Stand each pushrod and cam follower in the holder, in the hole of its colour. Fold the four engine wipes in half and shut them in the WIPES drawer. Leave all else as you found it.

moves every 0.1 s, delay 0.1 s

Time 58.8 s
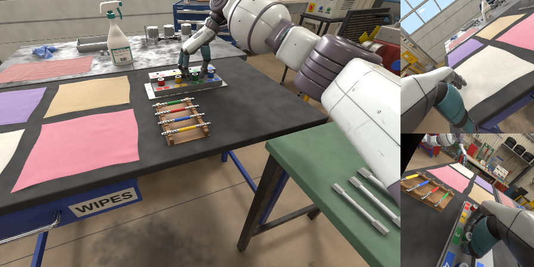C541 R496580429500600500405500470030t522533653i530583655m505583655e571541345 L332586285500600500530500405119t521513652i530370654m506370654e356595167 E483541

R499476499
R499470497500502500500
R496476490501507500500
R495488483502513499500
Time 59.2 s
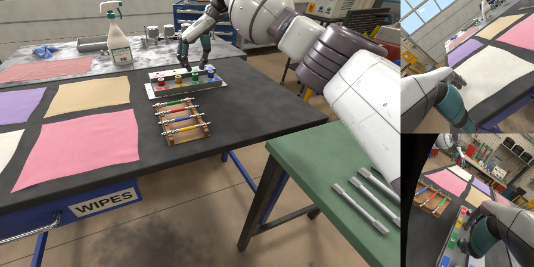C541 R496570428500600500404500472030t522533653i530583655m505583655e571537345 L332586285500600500530500405119t521513652i530370654m506370654e356595167 E483541

R494498479502517499500e546503492
R493501477502518500500e545502490
R492502475502518500500
R492502475502518500500
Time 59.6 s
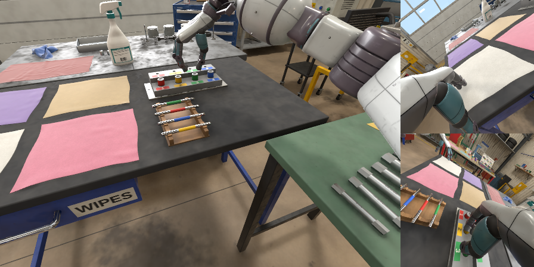C541 R493568419503600504400503497030t522533653i530583655m505583655e588537342 L332586285500600500530500405119t521513652i530370654m506370654e355595167 E483541

R492502475502518500500
R492502476503519500500
R492502476503518499500
R491502476502518499500
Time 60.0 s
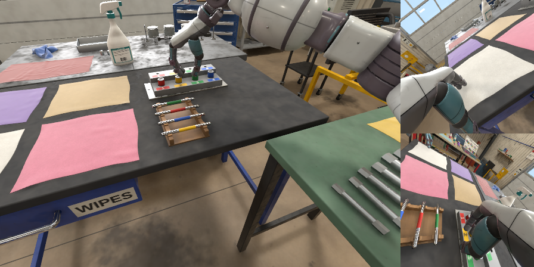C541 R489569407506600507404504529030t522533653i530583655m505583655e603536337 L332586285500600500530500405119t521513652i530370654m506370654e355595167 E483541

R491502476502518499500
R492502477502518499500e508489496
R492502477502518499500
R491502476503518499500
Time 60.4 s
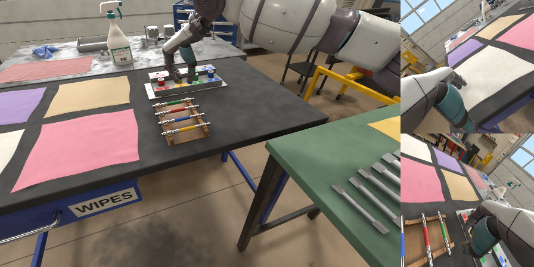C541 R486570397510599508416504554030t522533653i530583655m505583655e607532336 L332586285500600500530500405119t521513652i530370654m506370654e356595167 E483541

R491503476503518499500
R491502477502518499500
R491502477502518499500
R491501476502518498500e486490505
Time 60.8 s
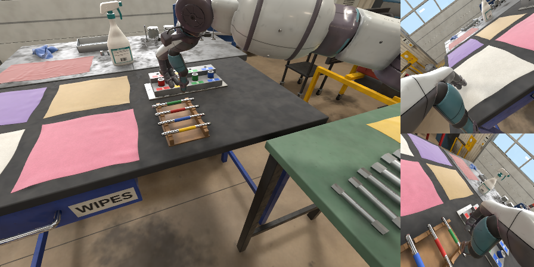C541 R483571388513599509432503573030t522533653i530583655m505583655e606531336 L332587285500600500530500405119t521513652i530370654m506370654e356595167 E483541

R492501476502518498500e482490506
R491502477502518498500e479492507
R492504479502517498500e478493507
R493507482502514498500
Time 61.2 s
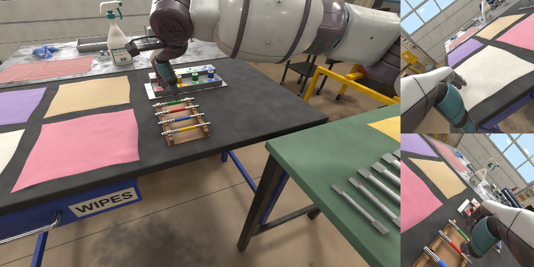C541 R479572378517598508454500589030t522533653i530583655m505583655e599527338 L332586285500600500530500405119t521513652i530370654m506370654e355595167 E483541

R496516489501509498500
R498524495500504499500
R500525499
R500521500e498509501
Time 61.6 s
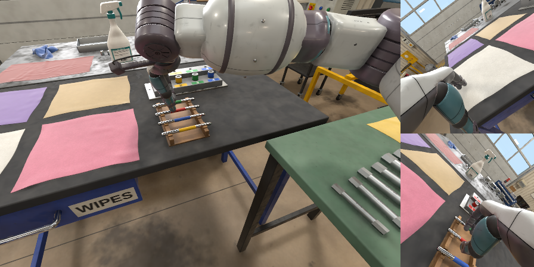C541 R478580374519598508465500594030t522533653i530583655m505583655e593530340 L332586285500600500530500405119t521513652i530370654m506370654e356595167 E483541

R500515500e500503500
R500508500e500502500
R500503500
hold
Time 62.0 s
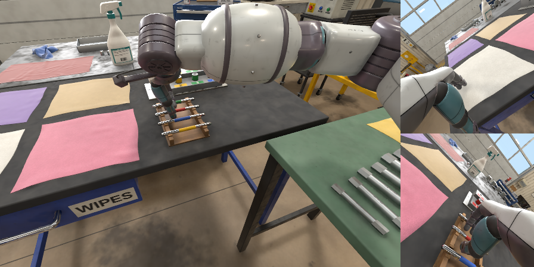C541 R478585374519598508465500594030t522533653i530583655m505583655e593531340 L332586285500600500530500405119t521513652i530370654m506370654e356595168 E483541

R500500500
hold
Rt500502500i500498500m500497500
Rt500505500i500495500m500494500
R500501500i500495500
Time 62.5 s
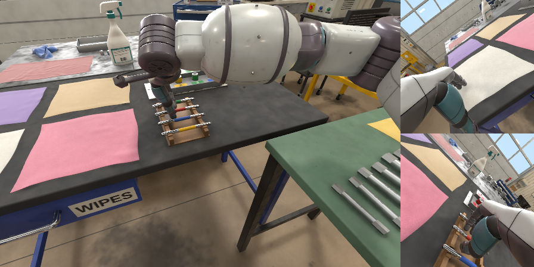C541 R478585374519598508465500594028t522534653i530582655m505581655e593532340 L332586285500600500530500405119t521513652i530370654m506370654e356595167 E483541

Rt500505500i500494500m500494499
Rt500504500i500494500m500494499
Rt500504500i500494500m500494500
Rt499504500i500494500m500495500
